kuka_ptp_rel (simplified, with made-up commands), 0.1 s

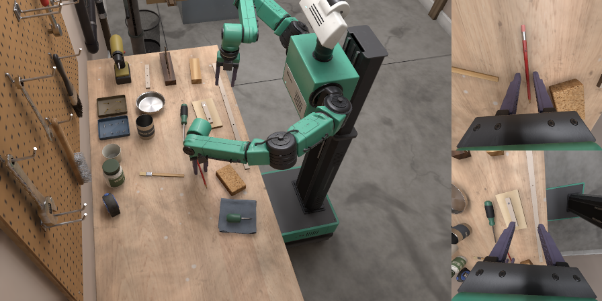R joints 121 57 -96 137 112 -91 4, 359 -130 1052, 7 -2 -100, -97 25 -7, 50. L joints 94 35 -109 69 -81 76 -52, 510 142 892, 0 0 -100, -100 -9 0, 26. Torso joints 757. Camera 648 963 2134, -16 -57 -80, -97 23 3

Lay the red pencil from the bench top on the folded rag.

L: PTP_REL {A1 0.01, A2 -0.05, A3 0.01, A4 -0.09, A5 0.01, A6 0.02, A7 -0.01}
L: GRIP(0.1)
